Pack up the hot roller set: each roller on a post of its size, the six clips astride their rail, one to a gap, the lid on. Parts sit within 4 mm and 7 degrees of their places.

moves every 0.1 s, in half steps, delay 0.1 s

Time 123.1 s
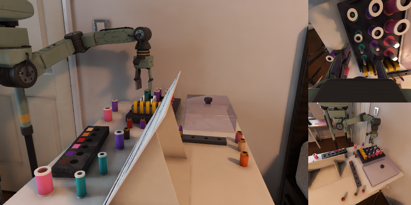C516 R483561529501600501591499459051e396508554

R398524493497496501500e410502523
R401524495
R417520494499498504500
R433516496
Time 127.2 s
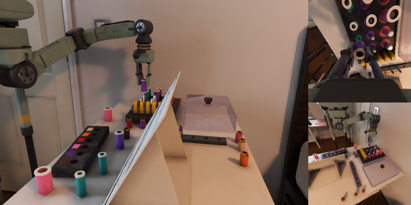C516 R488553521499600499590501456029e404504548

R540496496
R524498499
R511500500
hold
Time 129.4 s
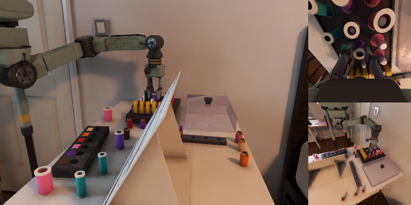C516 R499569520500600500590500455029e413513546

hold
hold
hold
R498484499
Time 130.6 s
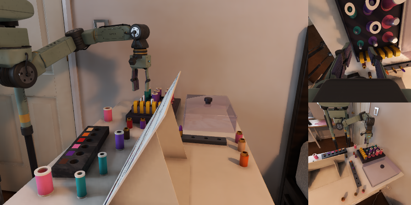C516 R480559511501600500590500457051e401504550

R403530450e447498521
R402530450497496503500e455520523
R407530452497496503500e465538525
R419526459499496502500e471528519
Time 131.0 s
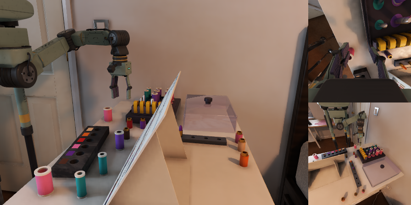C516 R462564501501600500591500459058e389505555

R437518468e477510510
R457514477e485504505
R475510486e490502505
R488504493
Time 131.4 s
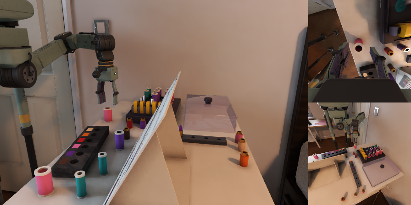C516 R447569494500600501592500461058e384508558

R494502498
hold
hold
hold
R501510498500498500500
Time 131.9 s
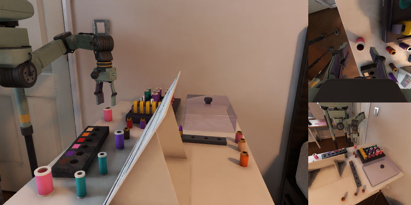C516 R446569493500600500592500461058e383509558

R501524496
R501538496
R500544500
R499534502
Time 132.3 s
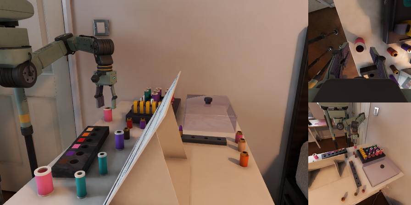C516 R446573493500600500592500462058e384511558

R500520500498500499471
R500510500
R500504500
hold
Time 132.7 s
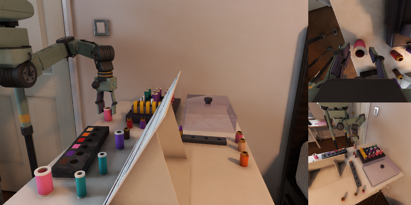C516 R446579493500600499592500462050e385514559

hold
hold
R500486500
R502468501
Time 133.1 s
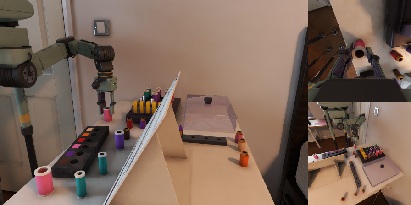C516 R446580493500600499592500462036e385514559

R506440502502500501490e497468492
R511420504e498460489
R526410510500502500500e508464486
R546414515e519468484
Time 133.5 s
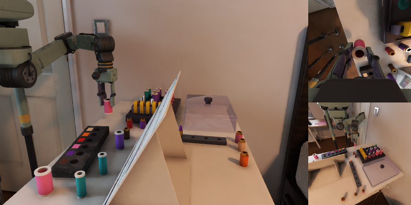C516 R447567493500600500592500462035e384508558

R568432524500504500500e535476481
R586456528e548488480
R597476533500502500500e558496477
R599492533e560504478
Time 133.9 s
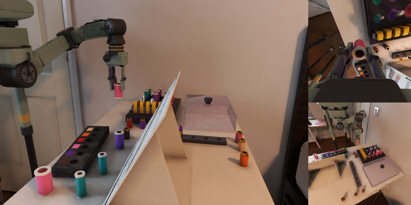C516 R459553497500600499592500460035e391503554

R600500536501502498500e561510476
R600502536501504498500e562510472
R602502535
R600502534503502497500
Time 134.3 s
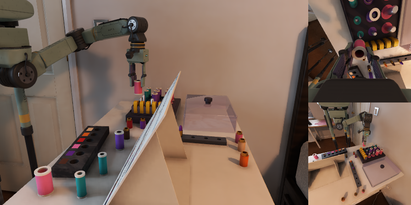C516 R483551506498600499591501458035e405505548

R596502534503502497500
R592502533501502496500e562508455
R579502528501502498500e551506455
R562502522
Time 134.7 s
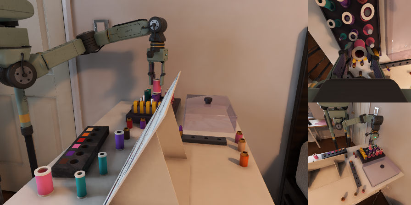C516 R504551513499600499590501457035e420507539

R542502514503502497500
R527502508
R511502504
hold
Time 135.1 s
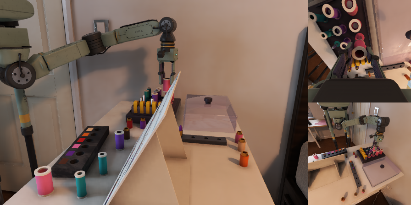C516 R513551516499600500590500455035e427509532

hold
hold
hold
R500508500
R499516502497500501500
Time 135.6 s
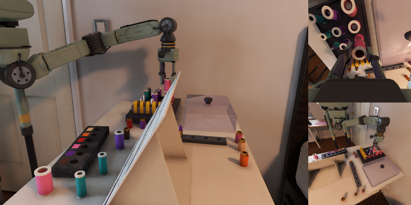C516 R514551516500600500590500455035e427509532

R499532502
R500544500
R500552500
R500550500e496518511
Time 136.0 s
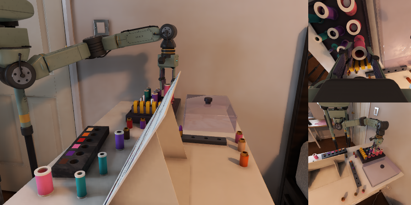C516 R514559517499600499590500456035e427512534

R500546500e496516509
R500536500e497514507
R500524500
R500512500500500500511
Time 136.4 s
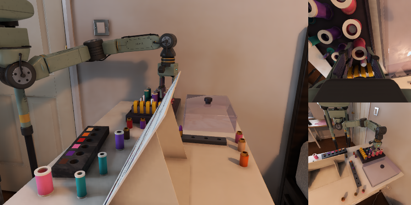C516 R514568517499600499590500456035e426516536

R500506500
hold
hold
hold
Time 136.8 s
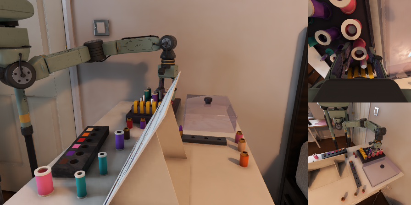C516 R514570517499600499590500456046e426517536

R500486500
R501468498
R497444492
R489434479500502500500
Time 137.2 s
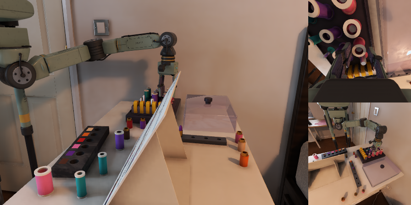C516 R514565516500600499590500455046e427516536

R472454449500508500500e489470500
R457488422500514500497e484480509
R453506411500516500500e485492511
R451510409499516502497e493498506
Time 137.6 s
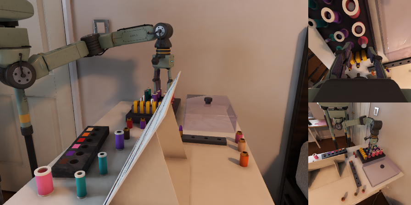C516 R508557506500600500587500450046e424510536

R452510407499516502500e500500500
R453512405497516501500e504498495
R454512403497516501500e508498490
R457510406500516500500e515498484
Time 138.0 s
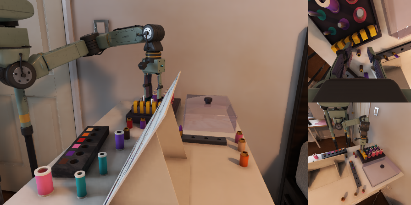C516 R498559486500600500580500440043e423509536

R457510404500516500500e521500478
R457510404499516502500e526498471
R461510406499516502500e527498468
R460510403497516501500e529498462
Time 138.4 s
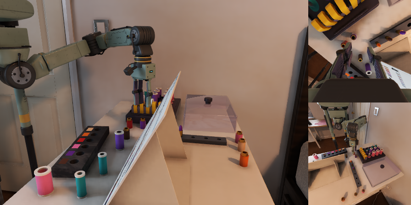C516 R487562462500600500571500430043e428509531

R460510403498516499500
R462510404500516500500
R464510403499516502500
R465510401499516502500e536498439
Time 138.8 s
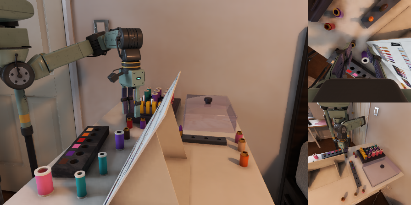C516 R478564441500600500562500422043e435508522

R467510402498514499500e534494434
R468508404498514499500e531498430
R468510400500516500500e531502424
R470510399500516500500e529504419
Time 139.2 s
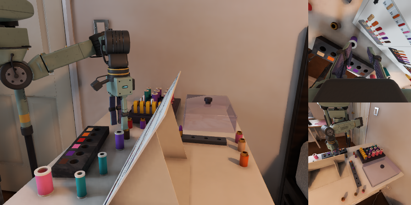C516 R472566422500600500554500416043e443508507

R471510401498516499500e524506419
R473508408498516499500e519506422
R477506425500512500500e513504432
R482506440498508499500
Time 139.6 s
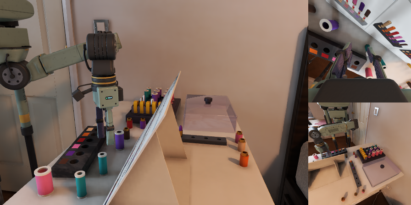C516 R465568398500600501542501409043e448509489

R488504459498506499500
R494502476
R498500489500502500500
hold
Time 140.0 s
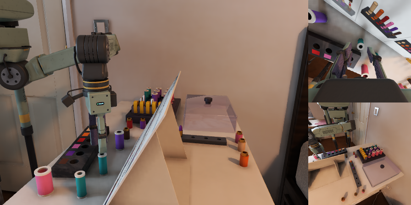C516 R463569390500600500539500408043e449510479

hold
hold
hold
R503512499498500499500
R505526498
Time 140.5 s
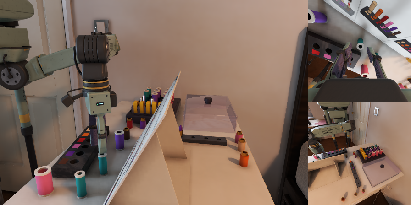C516 R463569390500600500538500408043e449510479

R503540499
R500546500e504516500
R500534500
R500520500500502500472
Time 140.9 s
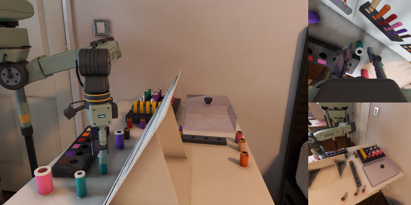C516 R463578390500600500538500408043e450514479

R500510500
R500504500
hold
hold
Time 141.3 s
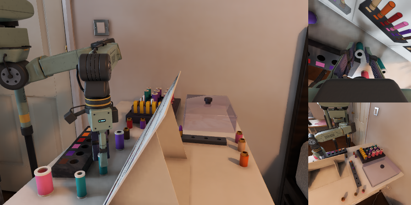C516 R463580390500600500538500407024e451515479

hold
R500484500
R501464503
R503438514500500500490
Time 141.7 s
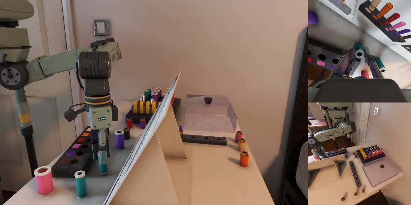C516 R463578390500600500538500407022e451515479

R507420533e487460529
R511426560e482460553
R515442585e479474578
R516464603500502500500e477488590
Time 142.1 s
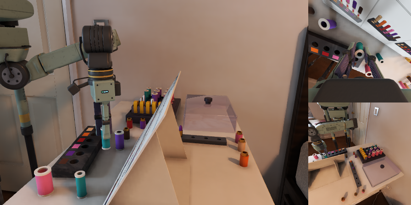C516 R465563397500600499538499407022e448507486

R519482608e473496593
R518490610501502503500e470502589
R520494610e465506587
R521494609e462508582
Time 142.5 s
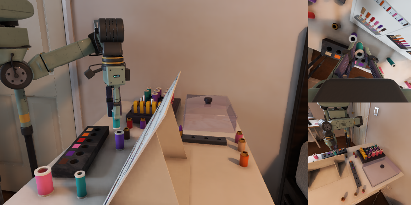C516 R468558420500600499536499407022e442506507

R518494610502502501500e460510577
R518494610e454508575
R519494612e451510571
R520492610e452512565
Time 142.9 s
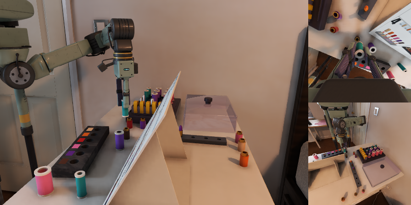C516 R473556448500600499535499406022e432508525

R519494608502502501500e449510560
R519494608e453510551
R520492610e452512548
R519494608500502500500e454510542
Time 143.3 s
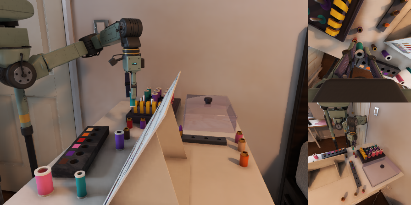C516 R477554472500600499535499406022e421511539

R519494608e456510537
R519494608e458504531
R520494610503500499500e452480525
R518492605503502499500e459478518
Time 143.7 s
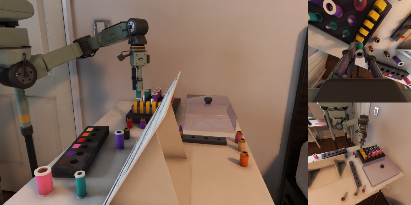C516 R482553496500600499534499406022e411513547

R517492601e471494515
R515494589e481502512
R512496569e486500508
R510496547
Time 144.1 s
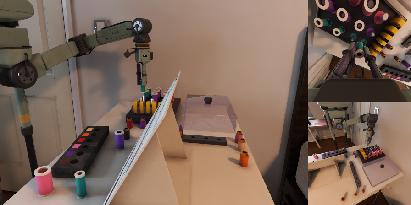C516 R485552517500600499533499406022e404511551

R505498526
R502500511
hold
hold
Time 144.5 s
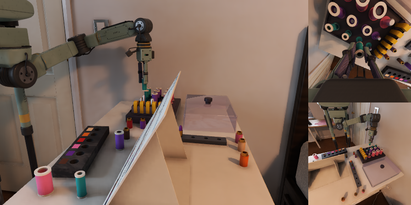C516 R486551522500600500533500406022e403511551

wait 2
R498508499500502500500
R496516500
R496530500
R497544501
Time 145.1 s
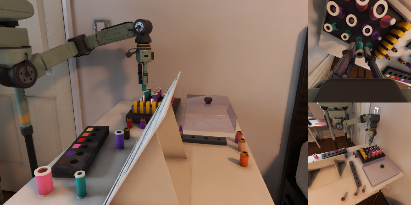C516 R486552522500600500532500405022e403512552

R499552502
R500552500e497524507
R500546500e496514505
R500534500e499514504
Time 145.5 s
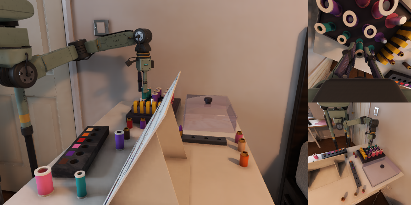C516 R486564523500600500532500405022e402517554

R500522500e499512504
R500512500500502500511
R500506500
hold
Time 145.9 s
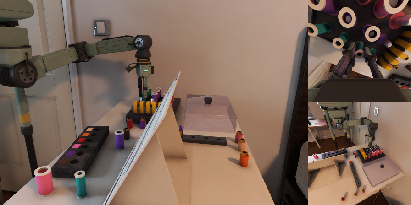C516 R486569523500600500532500405022e402520554

hold
hold
hold
hold
R500486500
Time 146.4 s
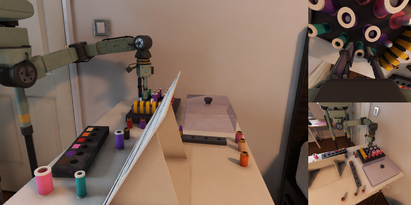C516 R486570523500600500531500405033e402520554

R500468500
R500442500
R501426492e505460487
R499446457500504500500e513464483
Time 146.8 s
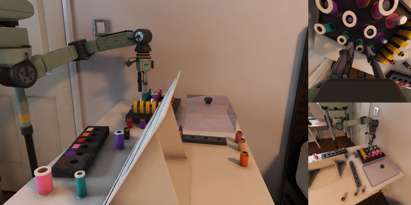C516 R486560522500600500531500405033e402517554

R498478420500510500518
R497502400500512500500
R494514397500514500500e538502478
R492516396499514502500e540498474
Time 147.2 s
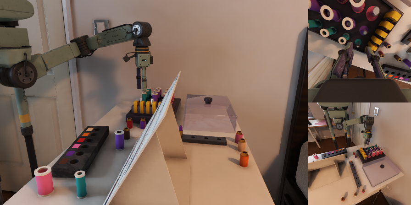C516 R485556505500600500524500403040e407513550

R492516398499514502500e540498473
R490516402498514499500e538502474
R487518399498514499500e542502469
R485516400500514500500e543502465
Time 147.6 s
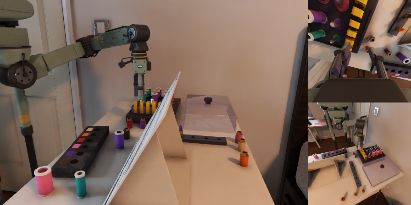C516 R483560483500600500514500401051e416512544

R483516399500514500500e545502461
R479516402498512499500e544502459
R478516402498512499500e542502456
R474518400500514500500e545502451
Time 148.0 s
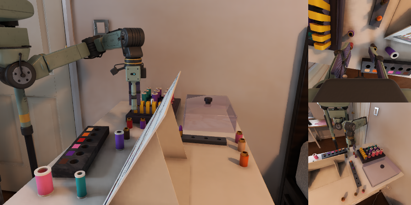C516 R479563463500600500505500400051e426512535

R473516402499514502500e544502446
R473514408497514501500e540502447
R471514412498512499500e534500449
R475512426500510500500
